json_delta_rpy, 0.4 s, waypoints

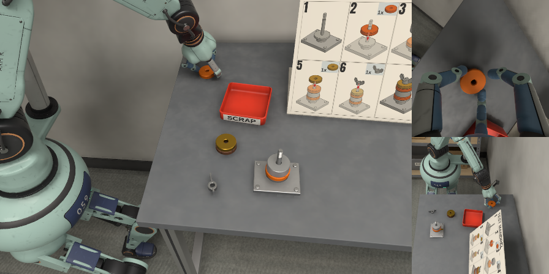R 358 383 23, 14 40 -91, 97 14 21, 47, tips 0 -36 146, 21 12 143, -28 20 146. Base. Camera 511 -375 624, -16 62 -77, 99 14 -9

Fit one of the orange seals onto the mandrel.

{"arm": {"position": {"x": 13.3, "y": -32.7, "z": 25.6}, "rotation": {"roll": -0.7, "pitch": 0.9, "yaw": -5.8}, "grip": 0.21, "thumb": {"thumb_x": 0.0, "thumb_y": 11.0, "thumb_z": -3.0}, "index": {"index_x": -3.1, "index_y": -1.2, "index_z": -0.7}, "middle": {"middle_x": 9.0, "middle_y": -12.0, "middle_z": -3.0}}, "base": {"forward": -0.2, "left": -0.1, "turn_left": 0.0}}
